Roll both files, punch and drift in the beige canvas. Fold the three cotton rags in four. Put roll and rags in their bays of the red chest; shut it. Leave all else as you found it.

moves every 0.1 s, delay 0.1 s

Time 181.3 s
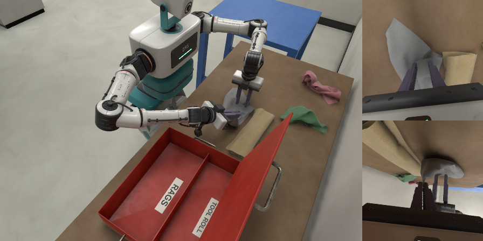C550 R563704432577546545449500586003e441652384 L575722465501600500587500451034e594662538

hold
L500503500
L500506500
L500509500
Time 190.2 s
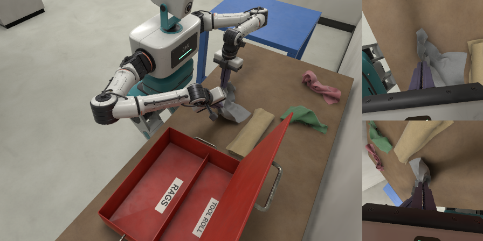C550 R542698440545573550418557490003e439647386 L552710484500600497576498435004e595652547

R497501492490487494500 L489514513504504499500
R497501492489487493500 L490514514504504500500
R497500492489488493500 L491513514505504500500
R495500495490487493500 L491510508
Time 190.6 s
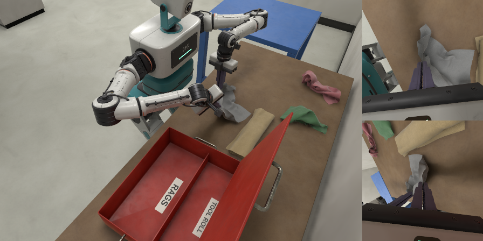C550 R540700440541576550428561466003e441648385 L548715487500600497575498433003e595654546

R495503499492486494500 L493506503501502500500
R495504499492486494500e501497501 L495506503501502501516
R495504500491485494500e503496501 L496504503
R495504500491485494500 L497503503501501500536
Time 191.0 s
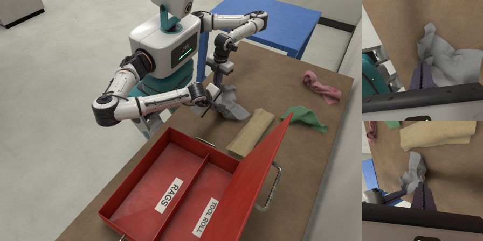C550 R538701439537579549443561445003e440648385 L545718489500600499573499431004e595656545

R495504500492486494500
R494505502492485495500 L499500500500501500521
R495504502492485495500 L500496500500503500500
R495504502492485495500 L501492500500505500506
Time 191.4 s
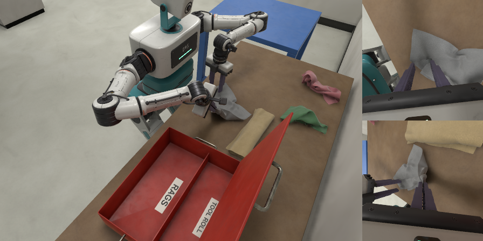C550 R535703439534582546463557427003e441648385 L544718490501600500572500430047e595656544

R494505501492485495500 L503486501500505500500
R494505501492485495500 L505481501500505500507
R495504501492486495500 L506479501500506500500
R495504501492486495500 L506480500500506500507
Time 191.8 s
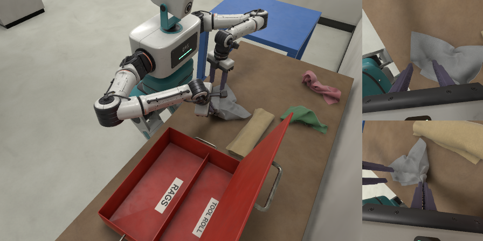C550 R533705440530585543485549414003e442648385 L545713490501600500566500425060e595653546

R495504501493485495500 L505485500500505500500
R495504501495484495500e500499500 L505490498500506500500
R495504501495484495500 L507495495500507500500
R495504502495484496500 L508499493500507500500
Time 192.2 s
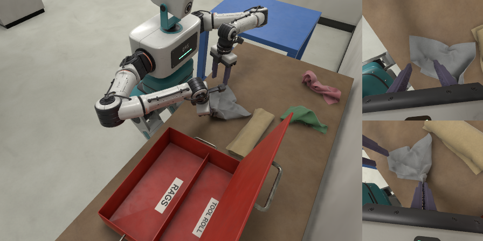C550 R531707440527587541509540409003e443648385 L548706490500600500559499419067e595651547

R494504502495484496500 L509501489500508500500
R494504501495484496500 L511501485500508500500e499500494
R494505501495483495500 L514501482500508499500
R495505502495483495500 L516501480500508499500
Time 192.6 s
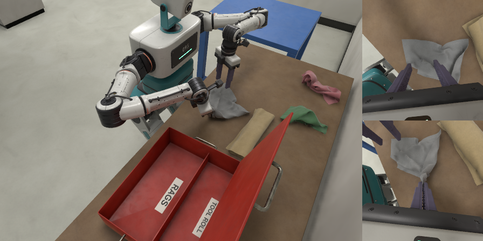C550 R528708441523589540534531411003e444649385 L552706485500600500549500413067e595652545

R495504501494484496500 L517502478500507500500
R495504501494484496500 L517502477500507500500
R495504501495484495500 L517502476500508500500
R495504501495484495500 L517501476499508499503
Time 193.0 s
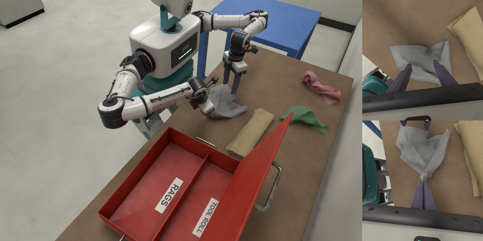C550 R526710441519590538555522419003e445650384 L558706477500600500540500408067e594653540

R496504501495484496500e503498500 L518501476499508499500
R496503501495484496500e502497500 L517501477499508500500
R497503500495484495500e501499500 L515501479499507500500
R497503500495484495500 L513501482499507499500
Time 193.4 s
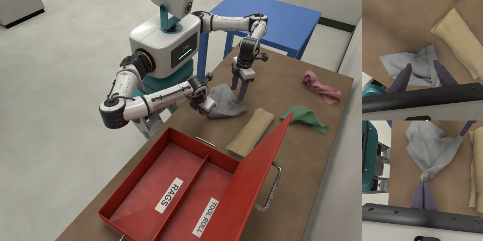C550 R524712442516592535577511437003e446650384 L567707465500600500526501404070e592654534

R497503501495484496500 L511501485499508499500
R497502501495485496500 L509501488500508500500
R499501500497491497500 L504501493
R500500499499497499500
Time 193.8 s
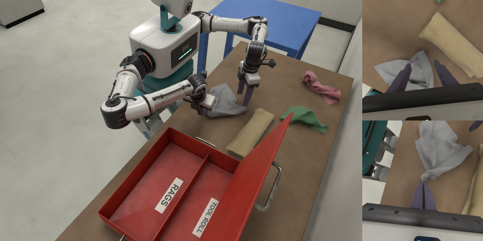C550 R523713442514594532590501456003e447650384 L572707458500600500515500401070e590655529

R500500500 L500500500499500499500
hold
hold
R502500497499507501500 L500499507500495500500
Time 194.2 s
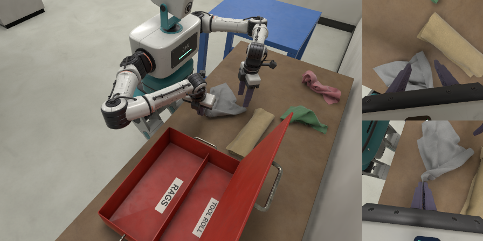C550 R523713442514594531591500459003e447650384 L572707458501600500514500401070e590655529

R503501494498514502500 L500498514500491500500
R504501494498516502500 L500496518500490500500e505495516
R504501492498516502500 L499496519500489500500
R504501491498516502500 L499497520500489500500
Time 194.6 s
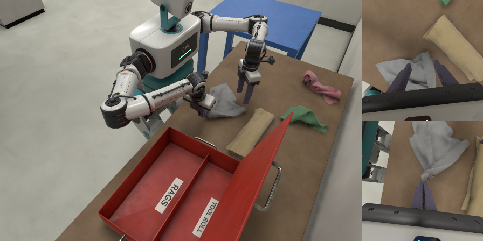C550 R524714440517595527583501444003e447649384 L572706463501600500524500403070e592654533

R504501491497516502500e502492502 L499496522500490501500
R504501491497516502500 L499496523501490501500
R505501491498516502500 L499496523501490500500
R505502491498516502500 L498497522500489500500
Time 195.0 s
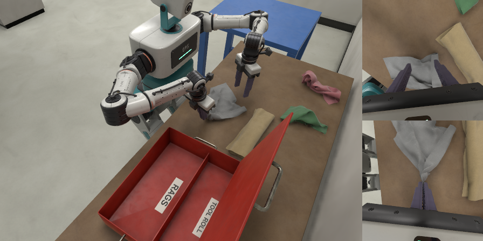C550 R526714436520596519567501425003e448647385 L572705472500600500540499408070e594653542

R505501491497516502500 L497498522500489500500
R505501491497517502500 L497498521501490500500
R504502491498517503500 L497499519501490501500
R504503492499516503500 L496500518501490501500
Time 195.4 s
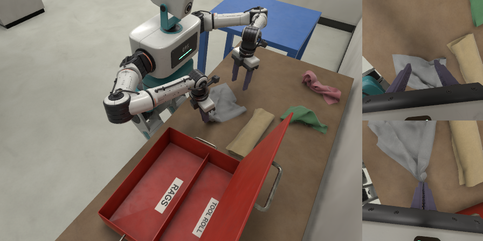C550 R528715433520597511549500413003e451645386 L571704481501600499553499415070e596653551

R505502492500516503500e507493502 L495501518500490500500
R505503492500517503500 L494501517500490500500
R505504493500517503500 L493502517501490500500
R505504493500516503500 L493504517501490501500
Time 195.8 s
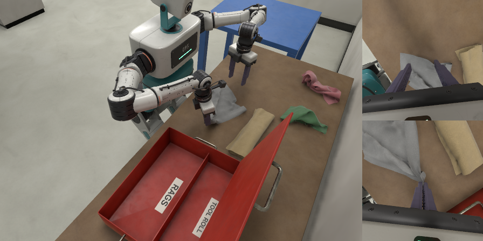C550 R530716428517598505522501402003e454642386 L569704490501600499567499426070e596653558

R505504492500516503500 L493504517500490501500
R505504492499517503500 L493504516500490500500
R504504493499517503500 L493504515500491500500
R504504494500516503500 L493504515500491500500e498497513
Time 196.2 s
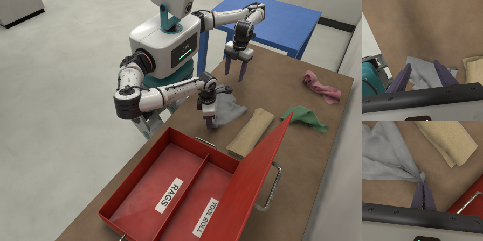C550 R532718425513599501497501400003e459642387 L565706497501600500578499437070e596654564

R503503495500516503500 L493504514501490501500
R502503496500517503500 L494504513501490501500
R501502497500516503519e507495503 L495504512500490500500
R500501498500511502500 L495503510500490500500
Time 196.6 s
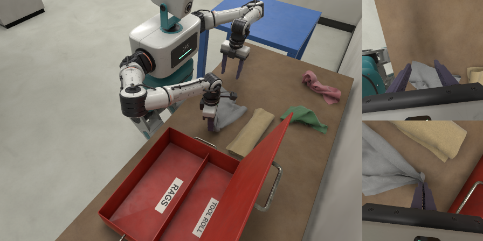C550 R533719423508600498471500404003e463641388 L563707503500600500586500449070e595653569

R500500499500506500540 L496502508500491500500
R500501499500505500531 L498502504500495500500
R500500499500504500518
R501494500500502500500 L500500500
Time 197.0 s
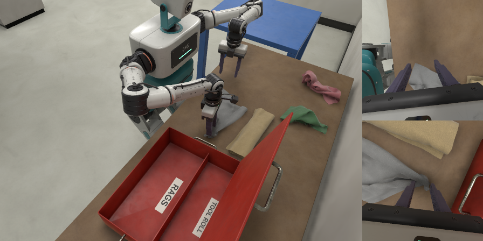C550 R533720422506600497459500409045e464640389 L561708507501600500592499461070e595653573

R502487501500501501508
R503481502
R503477502501500501508
R505478503501500502500
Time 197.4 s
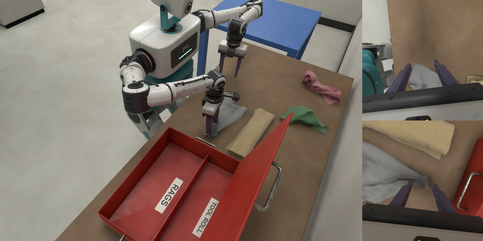C550 R534716422505600497457500410062e465638390 L561708507501600500592499461070e595653572

R506482504e508490506
R509489507500499501500e511491507
R513495512501498501500e516494508
R519498517501498501500
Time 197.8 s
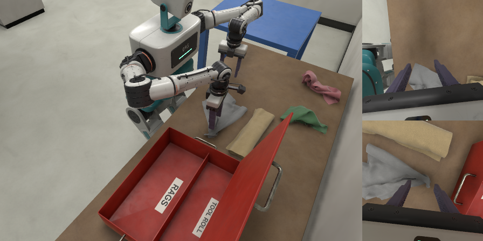C550 R537707424503600498457500410070e468634392 L561708507501600500592499460070e595653572

R523498522500498501500
R526498526500498501500
R528499528
R527499527501498500500e531497520
